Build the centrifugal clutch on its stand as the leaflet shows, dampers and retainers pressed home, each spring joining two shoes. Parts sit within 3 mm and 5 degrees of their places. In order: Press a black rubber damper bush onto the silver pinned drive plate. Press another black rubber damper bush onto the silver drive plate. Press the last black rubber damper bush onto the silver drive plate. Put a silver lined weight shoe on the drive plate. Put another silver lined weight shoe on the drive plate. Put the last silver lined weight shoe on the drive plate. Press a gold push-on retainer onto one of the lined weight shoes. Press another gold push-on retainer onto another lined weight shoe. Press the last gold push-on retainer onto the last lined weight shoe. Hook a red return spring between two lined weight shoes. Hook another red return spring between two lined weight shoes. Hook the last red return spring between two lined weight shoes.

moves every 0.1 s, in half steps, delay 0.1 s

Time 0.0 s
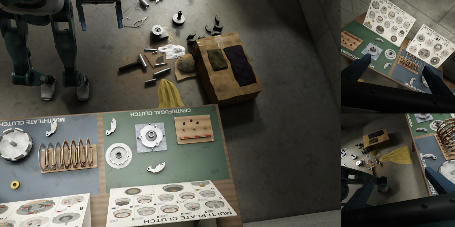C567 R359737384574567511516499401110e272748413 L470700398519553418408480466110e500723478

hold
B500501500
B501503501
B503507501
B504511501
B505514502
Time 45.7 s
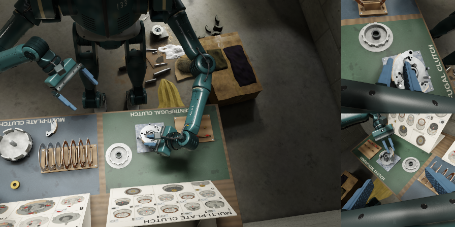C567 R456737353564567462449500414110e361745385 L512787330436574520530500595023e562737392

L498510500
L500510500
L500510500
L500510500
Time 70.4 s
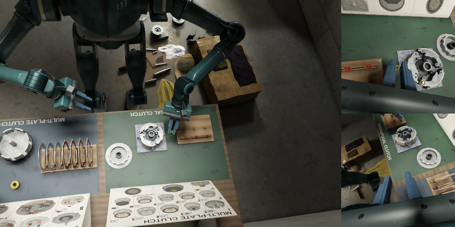C567 R457758354567575500500500400029e362752388 L535786338487577437402499519011e593732430

L443508471
L464518483500498500500
L482514492
hold
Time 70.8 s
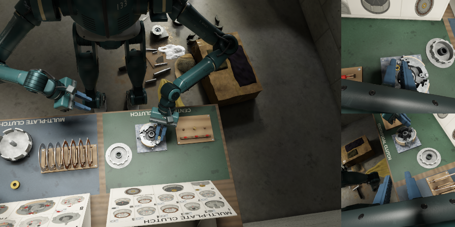C567 R457758354567575500500500400029e362752388 L524789332488577437402499518011e587737418

L500500500
hold
L500502498
L500506488
L498508480
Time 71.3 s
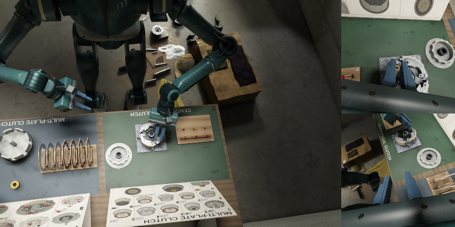C567 R457758354567575500500500400029e362752388 L524789332488577437402500518011e586737417

L498510484
L498510492
L498510498
L500510500
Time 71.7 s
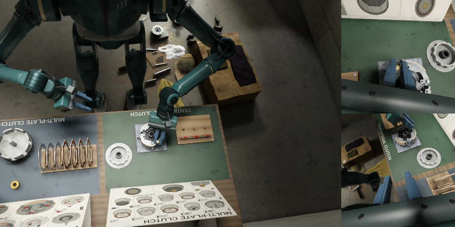C567 R457758354567575500500500400029e362752388 L524791329488577437402500518011e584739415

L502508500
hold
L500500500
hold
L500502500
L500508500
L500516500
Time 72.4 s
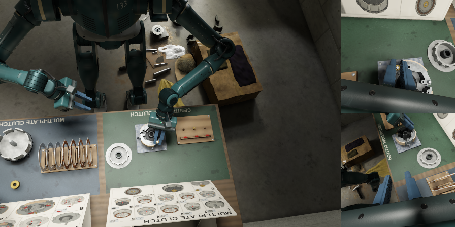C567 R457758354567575500500500400029e362752388 L524792329488577437402500518011e584739415

L500524500
L500532500
hold
L500530502
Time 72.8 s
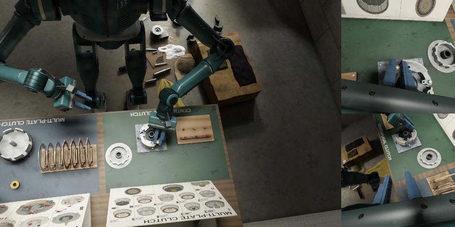C567 R457757355567575500500500400029e362752388 L524793329488575435402500518011e584740415

L500518502e498496494
L500508502
L500500500
L500496500
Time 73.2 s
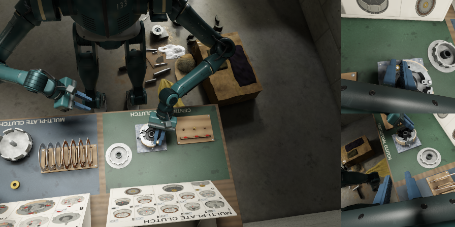C567 R457758355567575500500500400029e362752388 L524793329488576436402500518011e584739415

hold
L500496500
hold
hold
L500498500
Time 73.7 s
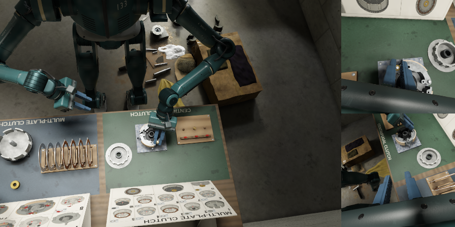C567 R457758354567575500500500400029e362752388 L524793329488577437402500518011e584739415

L500500500500500500510
L500500500500500500507
hold
hold
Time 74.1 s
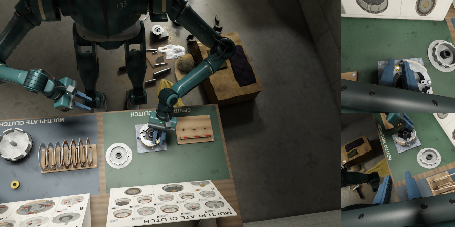C567 R457758354567575500500500400029e362752388 L524792329488577437402500518018e584739414

hold
hold
L506476504500500500506
L516456510500498500500
L542464525500494500500
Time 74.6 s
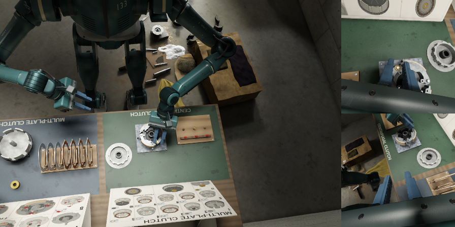C567 R457758354567575500500500400029e362752388 L525788330489577437402500517024e586736416

L569486539500490500500
L581498545500490500500
L581500547500490500500e535476573
L581500547500488500500
